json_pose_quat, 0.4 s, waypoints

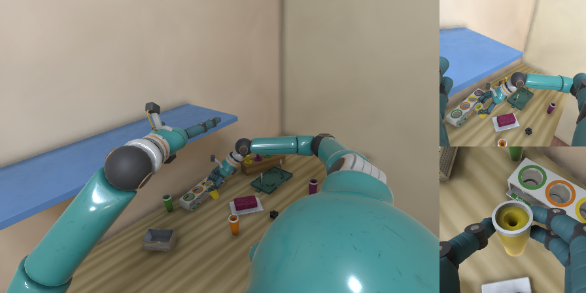R 600 -258 129, 51 45 -73, 66 -75 0, 32, tips 0 -25 145, 12 24 147, -12 24 147. L 394 -38 536, 43 -89 -11, -88 -45 14, 126, tips 0 75 145, 12 -74 147, -12 -74 147. Base. Camera -47 300 745, 63 -63 -45, -74 -66 -12
{"right": {"position": [0.600, -0.258, 0.129], "rotation": [0.129, -0.870, -0.331, -0.341], "gripper": 0.032, "thumb": [0.000, -0.025, 0.145], "index": [0.012, 0.024, 0.147], "middle": [-0.012, 0.024, 0.147]}, "left": {"position": [0.394, -0.038, 0.536], "rotation": [0.392, 0.656, -0.351, 0.541], "gripper": 0.126, "thumb": [0.000, 0.075, 0.145], "index": [0.012, -0.074, 0.147], "middle": [-0.012, -0.074, 0.147]}, "base": [0.000, 0.000, 0.000]}

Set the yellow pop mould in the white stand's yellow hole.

{"right": {"position": [0.671, -0.292, 0.127], "rotation": [0.080, -0.864, -0.160, -0.470], "gripper": 0.017, "thumb": [0.000, -0.010, 0.140], "index": [0.012, 0.012, 0.143], "middle": [-0.012, 0.012, 0.143]}}
